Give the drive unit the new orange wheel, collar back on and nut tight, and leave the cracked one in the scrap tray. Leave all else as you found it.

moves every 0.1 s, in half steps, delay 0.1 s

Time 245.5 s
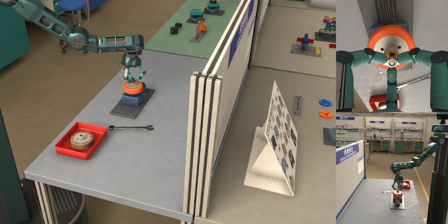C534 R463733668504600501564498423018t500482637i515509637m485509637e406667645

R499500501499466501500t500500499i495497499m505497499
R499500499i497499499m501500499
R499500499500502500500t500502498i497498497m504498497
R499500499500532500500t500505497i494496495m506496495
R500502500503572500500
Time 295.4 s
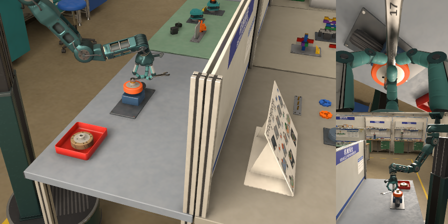C534 R479733673501600500483500401013t500482637i513508638m490506632e410683646

R497502500
hold
hold
hold
R499502499499504504500
R501502496499508507500
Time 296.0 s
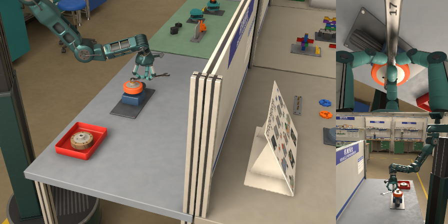C534 R479733673501600500483500401013t500482637i513508638m490506632e410683646

R500500492499514504500
R501500487499518501500
R501500484500524500500
R501500479500530500500
R500502475501534499500
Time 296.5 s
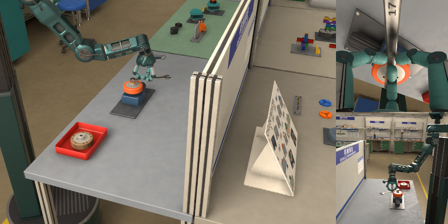C534 R479733671497600499470498405013t500482637i513508638m490506633e411682646

R500502472500536500500
R499504467499536499500t500507496i495496495
R497504466499534499500t500506496i495496495
R496504465499534499500i496496495
R494506466500532500500i496496495
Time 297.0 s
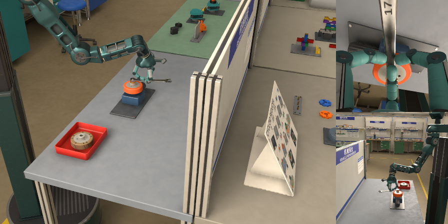C534 R479733667497600501443499418013t500481637i512507637m490506633e406685644

R494506466499526501500t500507497i496497496m499500501
R496506467497520500500t500507497
R496506470497516500500
R496506473
R499508476497506500500
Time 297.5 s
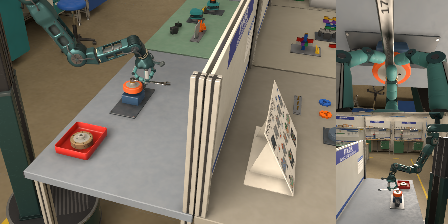C534 R478733664498600502428500430014t500478638i511507636m490506633e402688643

hold
hold
R499508476497506503500
R499508473
R499510473499506501500
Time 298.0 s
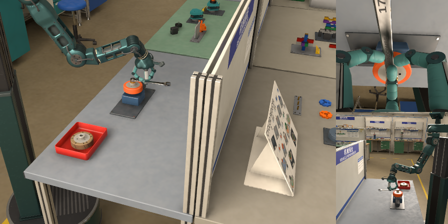C534 R478733664498600502427500432014t500477638i511506635m490506633e402688643

hold
hold
R503508486497490503500
R507506499496476501500
R507504507499472501500
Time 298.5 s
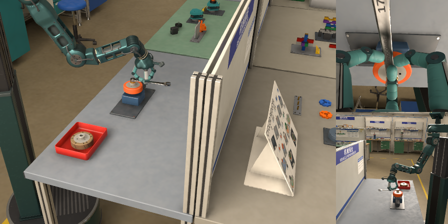C534 R478733664498600502428500430015t500477638i510506635m490506633e402688643

R507502513500476503500i496498498
R504502513500488508500i495497497
R503502511501500516500
R504502507504504521500
R504506504504504524500t500505497
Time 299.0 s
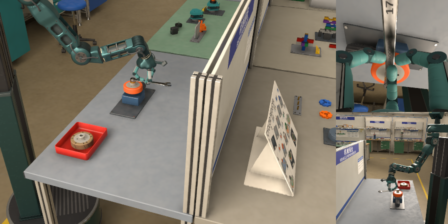C534 R479734665491600501440495420014t500480638i513507637m490506633e408684644

R501506504503502517500t500501500i497499499
R501504504t500498501i499500500
Rt500497501i500500499m499501500
R500504503t500496501i501500499m498501500
Rt500496500i502501499m497502500
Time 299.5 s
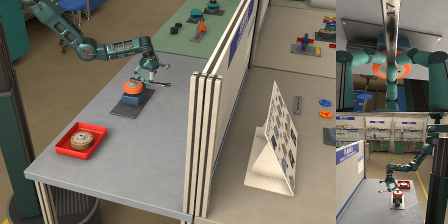C534 R479734666480598503439490421016t500479638i514508637m489506633e414680644

Rt500496499i505503500m495503501
Rt500499499i506503500m494503502
R500500500t500501498m495503502
Rt500502499i501501500m495503502
Rm496502503
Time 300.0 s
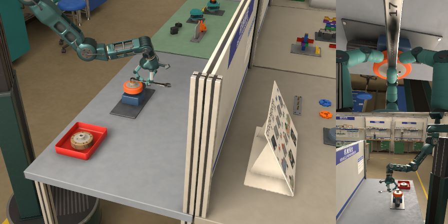C534 R479734666480598503439490421027t500476637i520511636m484509634e414680644

R490500501500500506500t500501500m496502503
R482502501501500510500
R477502503501500510500
R477504503501500507500m497502502
R486504503m497502503
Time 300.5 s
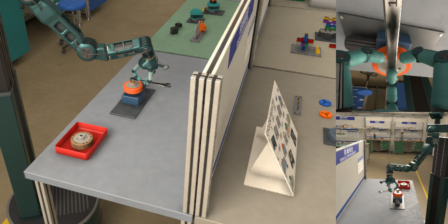C534 R476734666475597504440487421028t500477637i520511636m481511636e414680644

R493504501500500503500m496502503
hold
Rt500505500i496498500m502499502
Rm503498501
Rt500505500i496498500
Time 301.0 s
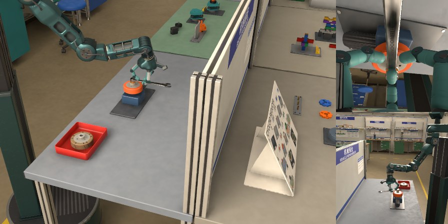C534 R474734667473596504440486421027t500478637i519511636m481511635e414680644

Rt500504500i496498500m504498501
Rt500504500i496498500
Rt500499500i499500500m503498501
Rt500500499i499499499m499500501
Rt500503497i495497496m503499498
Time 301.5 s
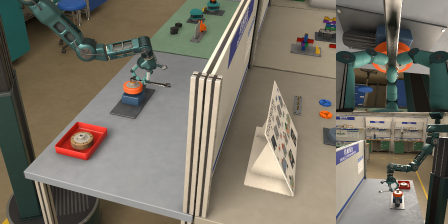C534 R474734667473596504440486421017t500483637i515509637m486508635e414680644

Rm502499499
Ri495497497
hold
Rm500500501
hold
R501502499
R501498499499500499500
R501496501499500496500
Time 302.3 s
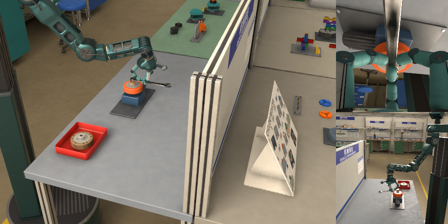C534 R474734667473596504440486421015t500484636i515508636m488507634e414680644

R501494501
R500492500500500494500
R499492499500500494500i496496497m501500499
R499494499i495496497
R500494500500500497500t500504498i495496497
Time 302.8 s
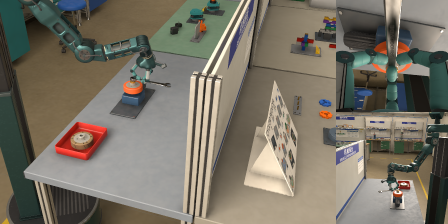C534 R474733667477597503439488421015t500483636i515508637m488507634e412682644

R501494501i495496497m500500501
R500494500i495496496
Ri495495496
R501498499t500505497i495495495
Ri495495495
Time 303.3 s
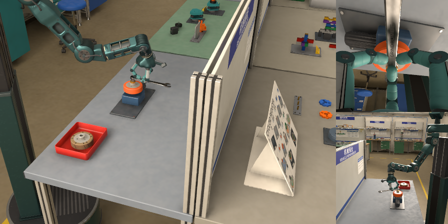C534 R474732667478597503439489421014t500483637i514508637m488507634e411682644

Ri495495495
R500498500i495495495
Ri495495495
Ri495495495
R500498500i495495495
Ri495495496m500500502
R500498500i494495496
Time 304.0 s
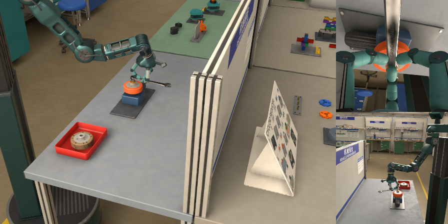C534 R474731666478597503439489421014t500484637i514508637m488507634e411682644

Ri494495495
Ri494495495
R499496501499500499500i494495495m499500501
R499484501499500490500i494495495m499500501
R497472500497500483500i494495495m499500501
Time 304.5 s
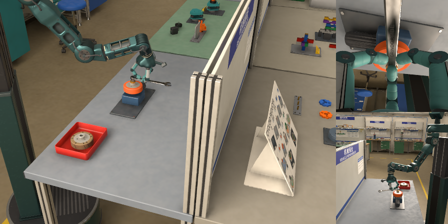C534 R474731667478598503439489421014t500484637i514508637m489507634e411682644

R494464497497500477500i494495495m499500501
R487460493496500476500i494495495m499500501
R462466473499500482500i494495495m499500501
R436478451500502489500i494495495m499500501
R421498435501504493500i494495495m499500501
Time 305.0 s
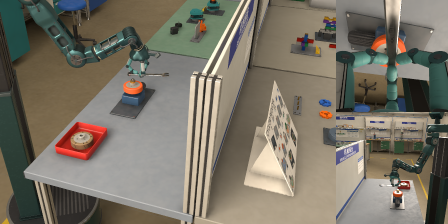C534 R469722663496600501438499422014t500484637i514508637m488507634e402688643

R416514431500506494500i494495495m499500501
R415528432500508497500i494495495m499500501
R419538437499508499500i494495495m499500501
R422548439499510501500i494495495
R425554439499512501500i494495495
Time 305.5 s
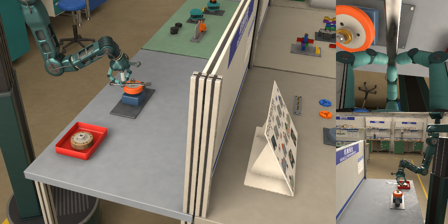C534 R448728645500600502433502426014t500484637i514508637m488507634e378696638

R429560444499512501500i494495495
R432568444499514504500i494495495
R436572448499516504500i494495495m499500502
R439576451499516504500i494495495m498500502
R446578458499514504500i494495495m498500502
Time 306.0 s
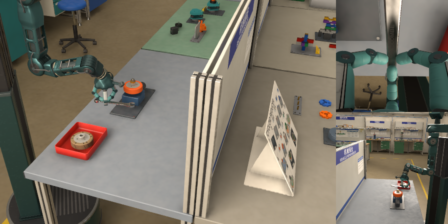C534 R430746631498600502424500435014t500484637i514508637m488507635e358698641

R456578465500514506500i494495495m498500501
R473570479i494495495m498500502
R489556492500504503500i494495495m498500502
R497538497i494495495m498500502
R501520499i494495495m498500502
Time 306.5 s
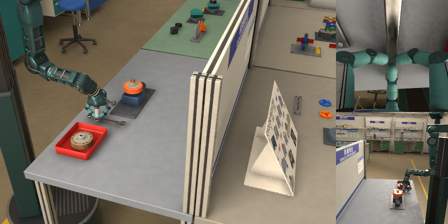C534 R422764624494600503419497441014t500484637i514508637m488507635e353697644

Ri494495495m498500502
R500502500i494495494m498500502
Ri494495494m498500502
Ri494495494m498500502
R500502500500500500500t500504497i496496496m499500502
Rt500501499i498499499m500500501
Rt500499500i501500500m499500500
Rt500498500i501501500m499501500
Rt500498500i502501500m498501500
Rt500497500i503502500m497502501
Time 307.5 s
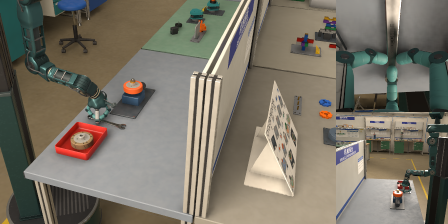C534 R422765624494600503419497442016t500482637i515509637m488507633e354697644

Rt500494500i506503500m493504502
Rm490506503
Ri504502499m488507504
Rm489506504
Rt500499499m491505504
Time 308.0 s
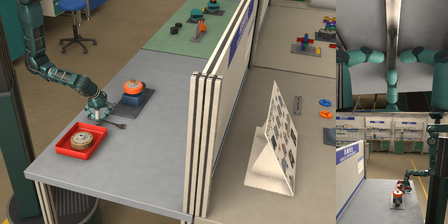C534 R422765624494600503419497442031t500476637i521512637m480511634e354697644

Rm492504504
R499502501t500498499i502501500m492505504
R497494503500500503500t500498500
R499482501m493504504
R506464500501500499500m496502503
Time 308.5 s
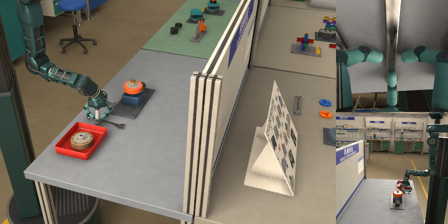C534 R422764624493600503419496441040t500474636i523513636m472516637e354697643

R516450496500500494500t500496500i504502500m499500500
R531444491496500482500t500492504i508505505m497502504
R545440489491500472500t500488510i510506511m494503511
R552440487491500466500t500487514i510506513m495503511
R552442487490500465500i508504510m496502508
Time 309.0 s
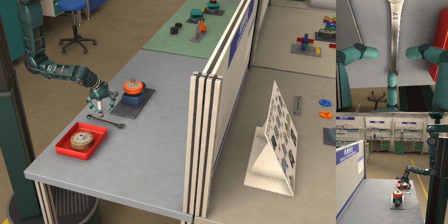C534 R430750622508600499419506441059t500464643i532518644m465520646e353697644

R552442487489500463500t500495505
R552442487490500465500
R554442486491500463500
R554444486491500463500
R554444486490502465500
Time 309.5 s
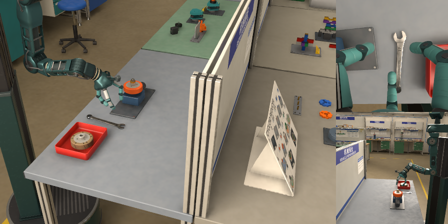C534 R445735619540591491425527440070t500457651i538522651m463522651e352697645

R554442486490502465500
R552442487490500462500
R552446487490500465500
R545452489491500469500
R537462491493500476500
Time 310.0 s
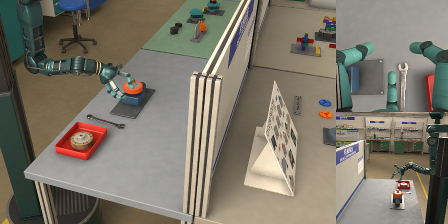C534 R460719615566573483435544437070t500456651i538522651m463522651e353697644

R520478494496500484500
hold
R500500500
hold
hold
hold
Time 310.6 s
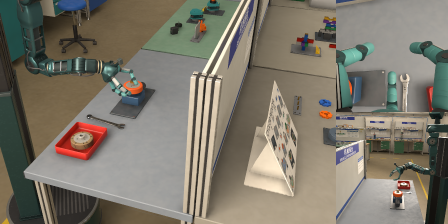C534 R463715614573566482440548436070t500457651i538522651m463522651e354697644

R500502500
R501504501
hold
R500500500
hold
hold
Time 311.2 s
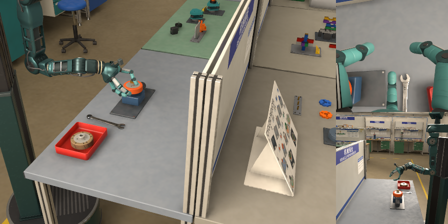C534 R464716614572566482440548436070t500457651i538522651m463522651e354697644

hold
hold
hold
hold
hold
